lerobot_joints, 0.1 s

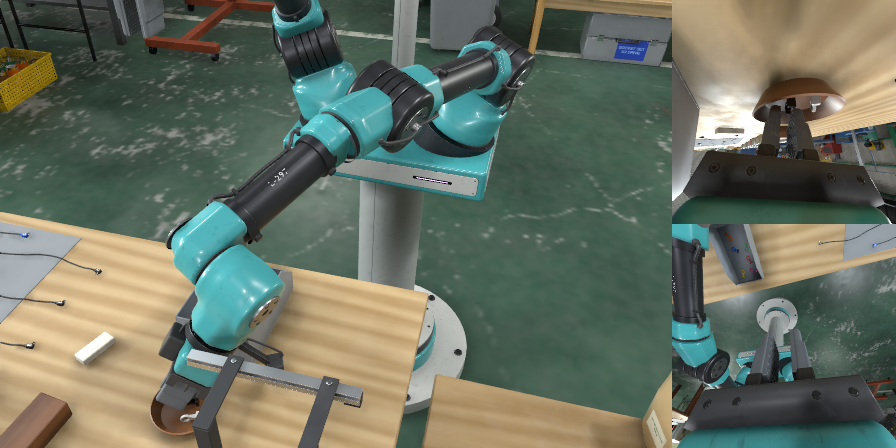R joints -21 26 71 -19 90 22, 621 -209 417, 0 0 -100, 0 -100 0, 17. L joints -19 78 34 2 47 -60, 883 -86 28, 33 -46 -82, 93 32 19, 12. Camera 1268 272 693, -74 -25 -62, -32 95 -1
{"right_j1.pos": -20.5, "right_j2.pos": 26.0, "right_j3.pos": 71.2, "right_j4.pos": -18.7, "right_j5.pos": 90.1, "right_j6.pos": 21.7, "right_grip.pos": 19, "left_j1.pos": -19.3, "left_j2.pos": 78.2, "left_j3.pos": 33.8, "left_j4.pos": 2.4, "left_j5.pos": 46.7, "left_j6.pos": -59.7, "left_grip.pos": 13}

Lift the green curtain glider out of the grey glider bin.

{"right_j1.pos": -20.6, "right_j2.pos": 26.0, "right_j3.pos": 71.2, "right_j4.pos": -18.7, "right_j5.pos": 90.1, "right_j6.pos": 21.7, "right_grip.pos": 19, "left_j1.pos": -19.6, "left_j2.pos": 77.2, "left_j3.pos": 35.7, "left_j4.pos": 1.5, "left_j5.pos": 45.6, "left_j6.pos": -59.8, "left_grip.pos": 13}
